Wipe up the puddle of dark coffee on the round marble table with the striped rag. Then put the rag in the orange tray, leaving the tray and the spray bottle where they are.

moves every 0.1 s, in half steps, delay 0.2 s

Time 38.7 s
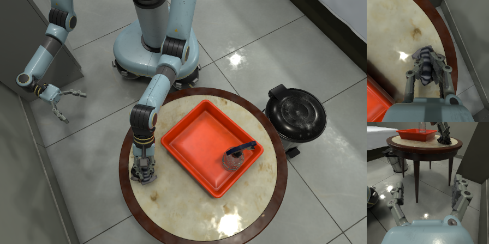C567 R380724357588520457458491410104e357703456 L456716290491582444401486497005e482687396

L527498460
L520496477498498502500
hold
hold
L502500500
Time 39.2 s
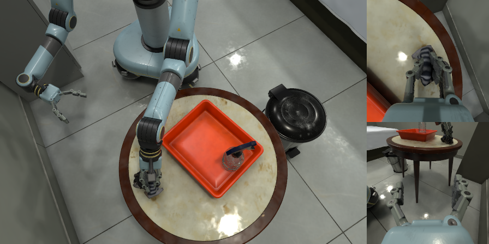C567 R380724357588520457458491410104e357703456 L461716279491582444401485495005e485679388

hold
hold
hold
hold
L500498500
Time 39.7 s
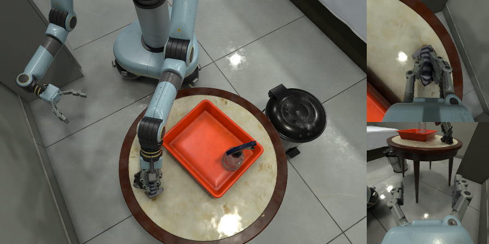C567 R380724357588520457458491410104e357703456 L462716279491582443401485495005e485680388

L502486502
L508454507
L513424511500498498500
L517404513
L519398513500496500500
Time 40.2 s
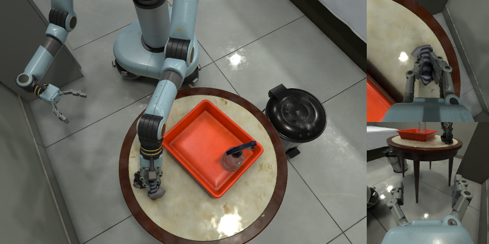C567 R380724357588519457458491410104e357703456 L463710280491582443401485495005e486680388

L519394515
L519396517
L523396520502498498500
L530400524500498498500
L542404531496498498500
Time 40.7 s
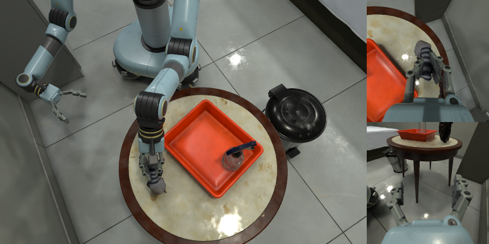C567 R380724357588519457458491410104e357703456 L467686284492581443401485492005e488676385

L553416540494502498500
L563430548492504497500
L568442555490506497500
L574454559490506497500
L580466564494510496500
